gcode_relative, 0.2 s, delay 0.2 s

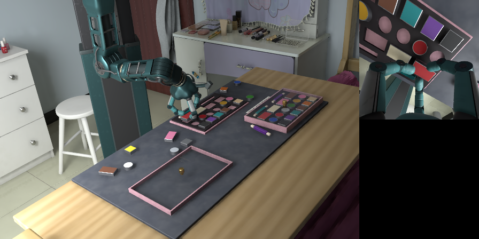R 202 229 34, -9 13 -99, 57 -80 -16, 29, tips 0 -18 133, 22 13 137, -21 12 136. Base. Camera 1492 -46 730, -87 16 -47, 23 97 -10

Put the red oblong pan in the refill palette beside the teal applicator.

G91 G1 X-0.2 Y0.0 Z-1.2 A0.0 B0.0 C0.0 S15.0
